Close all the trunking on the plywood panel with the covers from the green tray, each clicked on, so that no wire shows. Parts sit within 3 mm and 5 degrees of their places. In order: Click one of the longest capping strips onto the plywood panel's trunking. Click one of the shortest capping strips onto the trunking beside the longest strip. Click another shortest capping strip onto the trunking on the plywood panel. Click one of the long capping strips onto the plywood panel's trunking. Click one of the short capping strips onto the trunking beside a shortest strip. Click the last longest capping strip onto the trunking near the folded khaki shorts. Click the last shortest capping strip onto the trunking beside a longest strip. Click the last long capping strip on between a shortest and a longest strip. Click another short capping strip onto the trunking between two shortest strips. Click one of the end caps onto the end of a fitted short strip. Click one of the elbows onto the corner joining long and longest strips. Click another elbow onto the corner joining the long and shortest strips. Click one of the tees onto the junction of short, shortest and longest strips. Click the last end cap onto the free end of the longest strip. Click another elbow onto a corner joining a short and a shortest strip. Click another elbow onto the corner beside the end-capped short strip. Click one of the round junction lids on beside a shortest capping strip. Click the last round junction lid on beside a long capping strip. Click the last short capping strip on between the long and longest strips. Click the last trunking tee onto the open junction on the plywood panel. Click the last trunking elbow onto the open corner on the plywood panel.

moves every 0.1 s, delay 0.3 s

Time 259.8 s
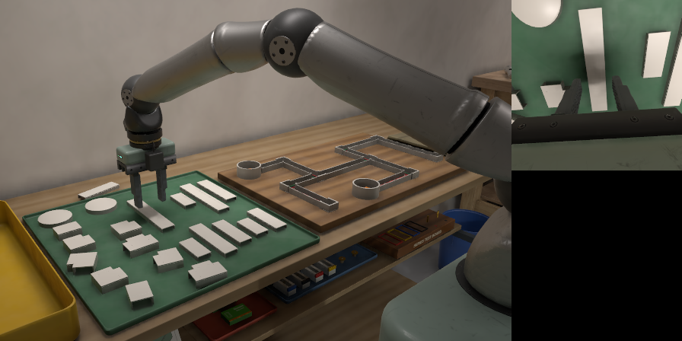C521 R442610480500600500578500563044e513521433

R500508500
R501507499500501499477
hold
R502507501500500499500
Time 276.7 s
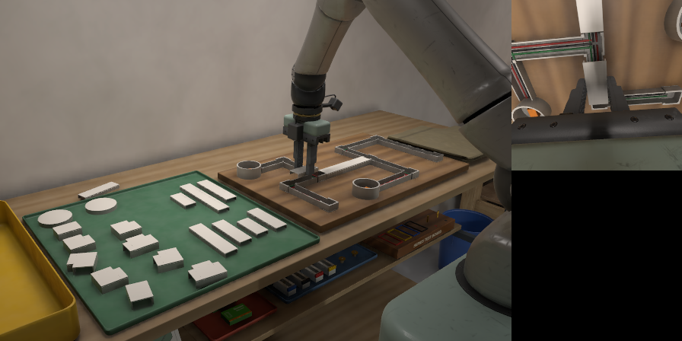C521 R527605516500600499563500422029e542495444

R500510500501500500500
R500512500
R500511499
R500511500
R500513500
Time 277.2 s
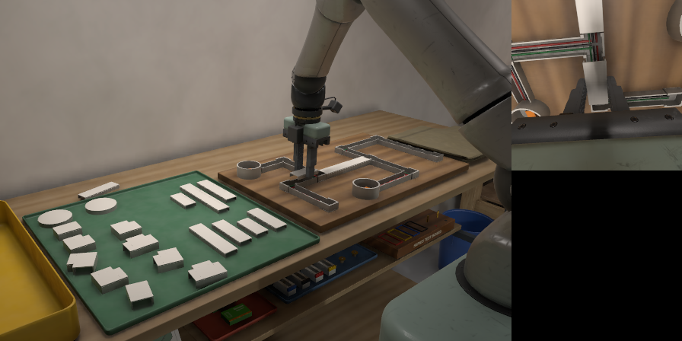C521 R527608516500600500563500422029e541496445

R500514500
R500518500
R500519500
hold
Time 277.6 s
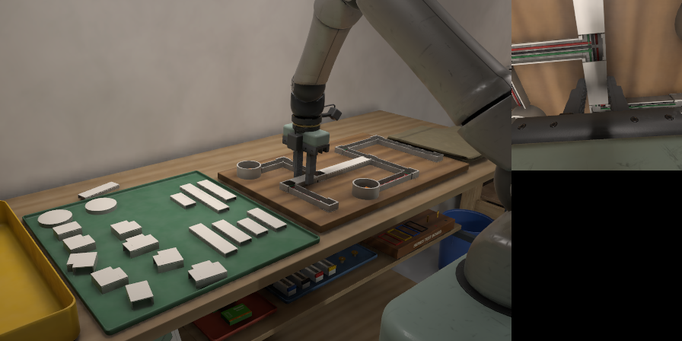C521 R527611516500600500563500422029e541498446

hold
R500508499
R500499500
R500497500
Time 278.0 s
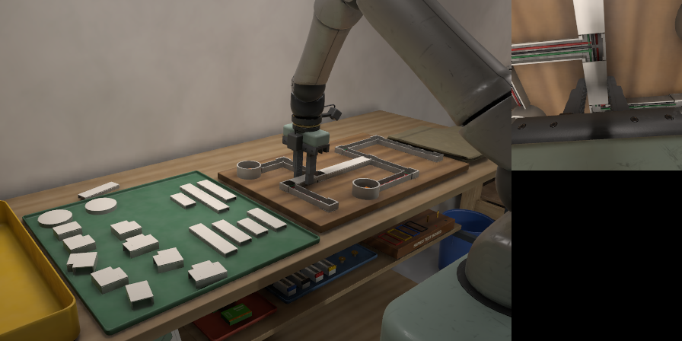C521 R527611516500600501563501422029e541498446

hold
hold
R500500500
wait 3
R500500500500500500510
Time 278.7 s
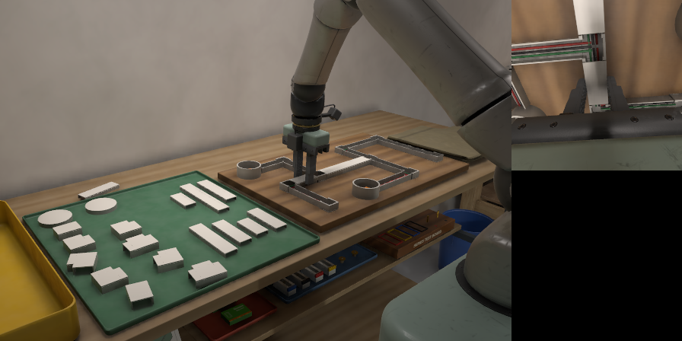C521 R527611516500600500563500422029e541497446

R500500500500500500508
hold
hold
R499496499
R497484499500499500500
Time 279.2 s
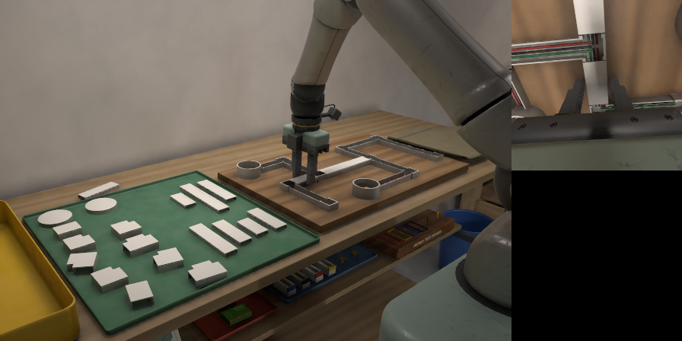C521 R527611516500600500563500422037e541497446

R492477498500495500500
R482480496500488500500
R474487494499484500500
R471492493500482499500
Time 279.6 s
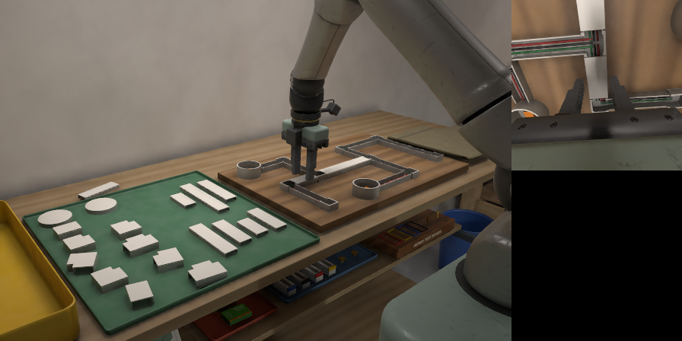C521 R525605516500600500565501424037e542495443

R471496493500482500500
R471497493500482500500
R472498493500482500500
R471499493500482500500
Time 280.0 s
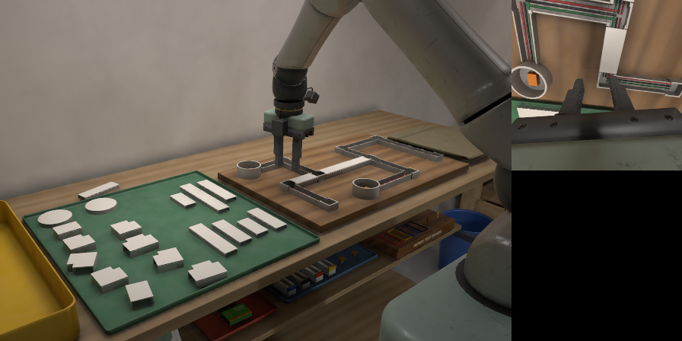C521 R513601513500600500583500444037e540494441

R472499494500482500500
R472500493500482500500
R471500493500482500500
R472500494500482500500
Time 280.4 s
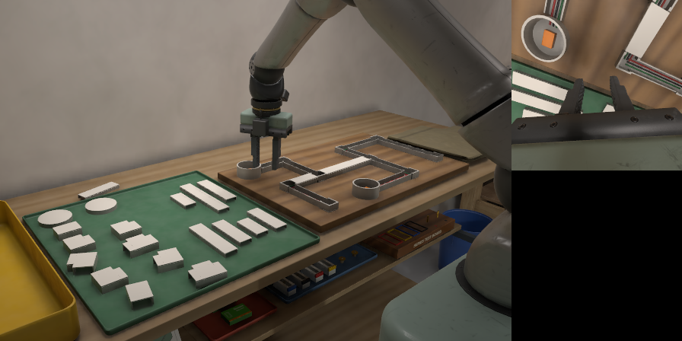C521 R501600510500600500595500469037e537496440

R472500493499482500500
R472500493500482500500
R471501493500482501500
R472501493500482500500
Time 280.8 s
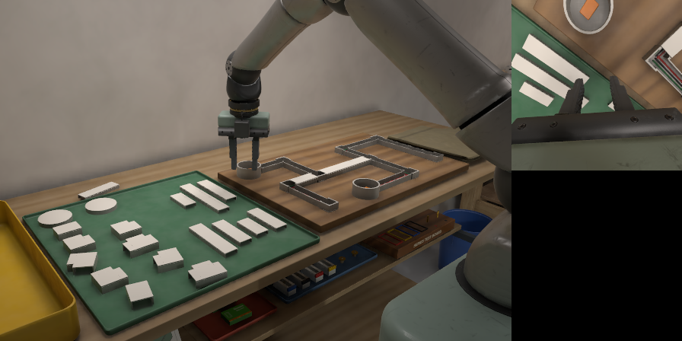C521 R488600507501600500600499496037e533500440

R472502494500482500500
R471503493500482500500
R472504493500482500500
R471505493500482500500
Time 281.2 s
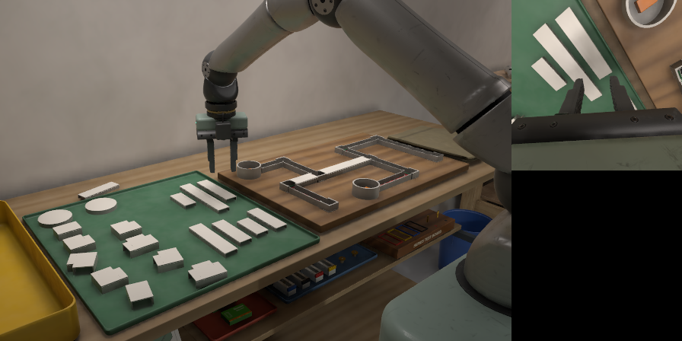C521 R476601504501600500597499524037e529505441

R472506494500482501500
R474510493500483501500
R478513495500486500500
R484516496500491500500
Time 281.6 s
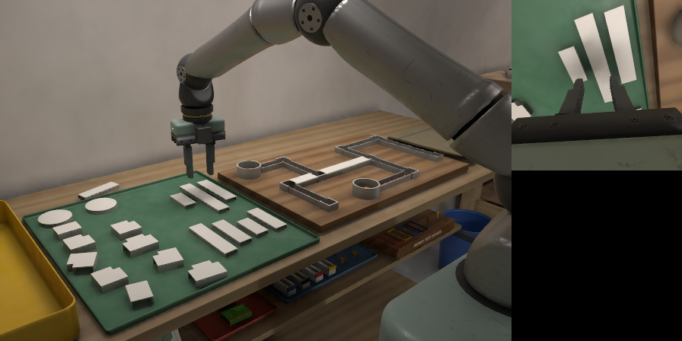C521 R463603500500600500587500550037e524512442

R492514499500495500500
R497507499
hold
R500500500
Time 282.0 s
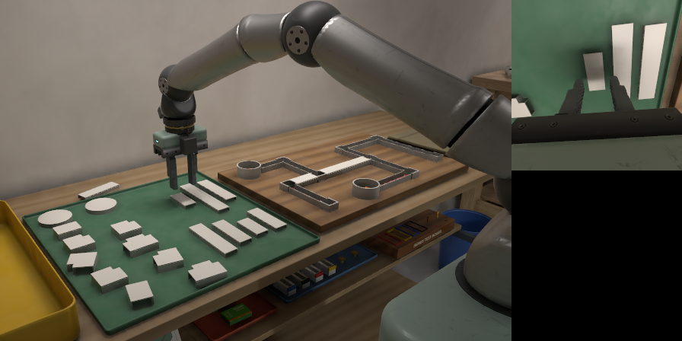C521 R456609499501600500578500562037e520520443

hold
hold
R501509500
R501518500500500501500
R500520500
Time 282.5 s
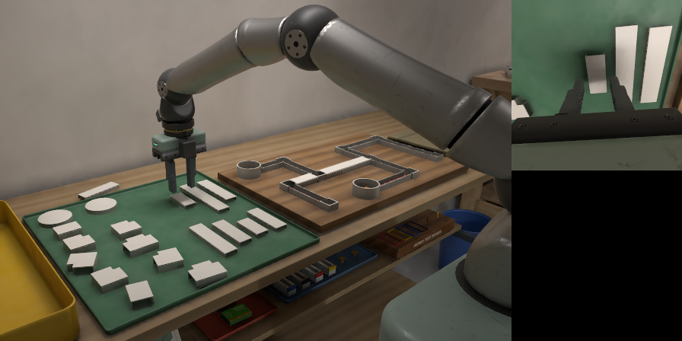C521 R456609499501600500578500563037e520520443

R500515500
R500509500
hold
hold
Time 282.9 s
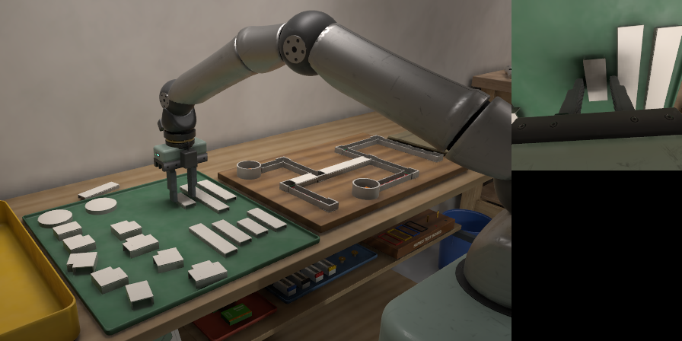C521 R456617499500600500578500563037e519523444

R500499500500500500483
hold
R500500500
hold
hold
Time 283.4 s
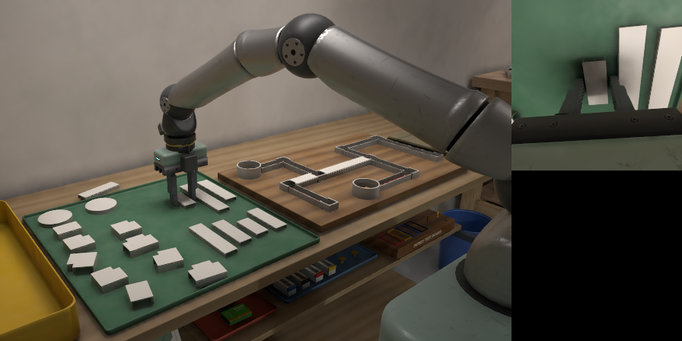C521 R456617499500600500578500563029e519523444

hold
R500488501
R502476502500502500500
R510470508500508500500
R517472514500514500500
R520479517500517500500
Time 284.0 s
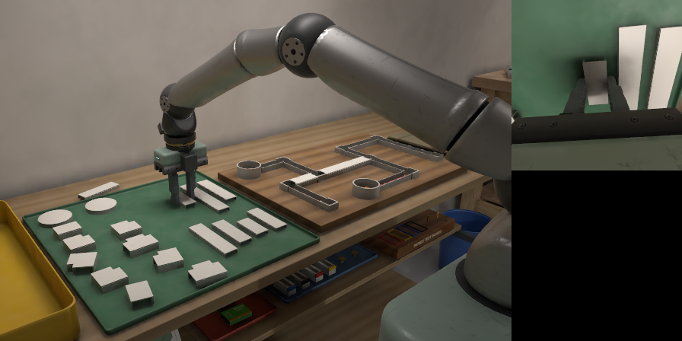C521 R456614499500600500578500562029e520520444

R520486517500518499500
R520492516500519499500
R520493517500519500500
R521495517500518500500
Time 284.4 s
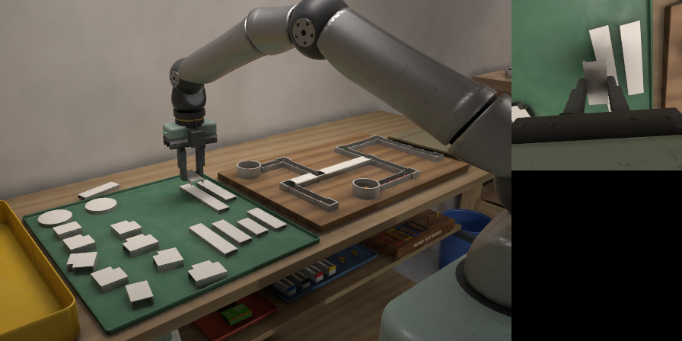C521 R464603505500600500590500544029e524515445

R521497518500518500500
R520498517500518500500
R520499517500518500500
R520500517500518500500
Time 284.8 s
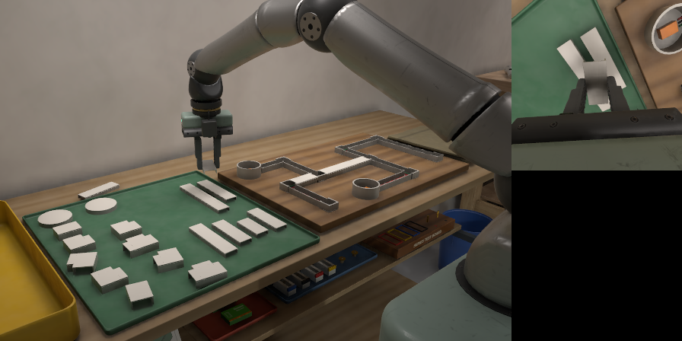C521 R472601512500600500599500517029e528513447

R521500517500518500500
R521500518500518500500
R520500517500518500500
R520501517500518500500
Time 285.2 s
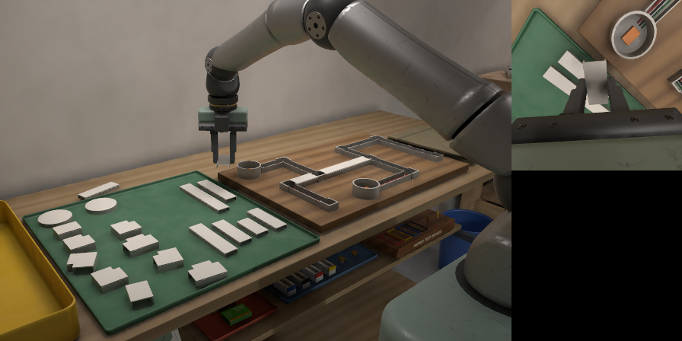C521 R481600520500600500599500489029e531513450

R521501517500518500500
R521501517500518500500
R521502517500518500500
R520502517500518500500
